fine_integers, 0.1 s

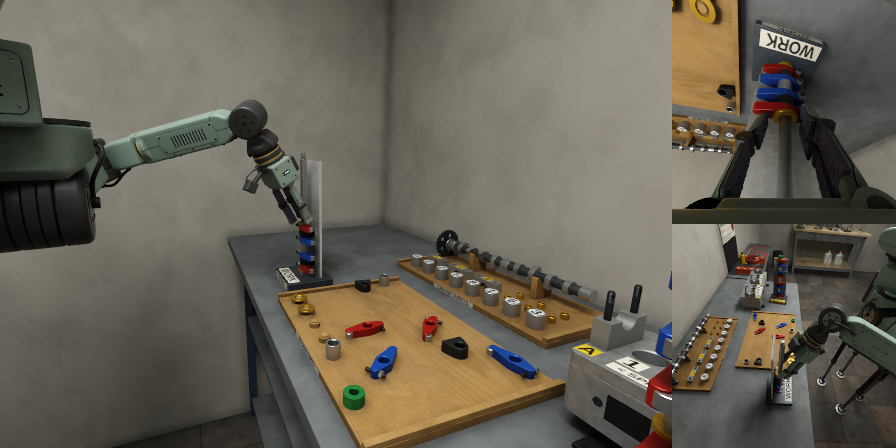R 711 36 173, 48 -10 -87, 20 98 0, 41. Base. Camera 138 -583 327, 73 65 -21, 66 -75 0
71121,3562,17291,2618,26196,-684,4142,0,0,0

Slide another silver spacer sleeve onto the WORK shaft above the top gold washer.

70802,3646,17649,2620,26215,-679,4141,4,3,1
